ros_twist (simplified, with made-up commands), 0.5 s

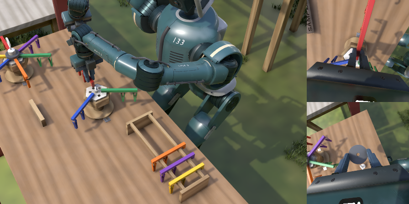R 346 -360 978, -9 -51 -85, -98 17 0, 52. L 424 -102 921, 0 -1 -100, -100 2 0, 11. Base. Camera 809 874 1892, -39 -55 -74, -82 57 1

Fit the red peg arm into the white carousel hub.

right_twist: {linear: {x: 0.000, y: 0.000, z: 0.000}, angular: {x: 0.00, y: 0.00, z: 0.00}}
right_gripper: {position: 0.042}
left_twist: {linear: {x: -0.001, y: 0.002, z: -0.009}, angular: {x: 0.00, y: 0.00, z: 0.00}}
left_gripper: {position: 0.000}
cmd_vel: {linear: {x: 0.000, y: 0.000}, angular: {z: 0.000}}
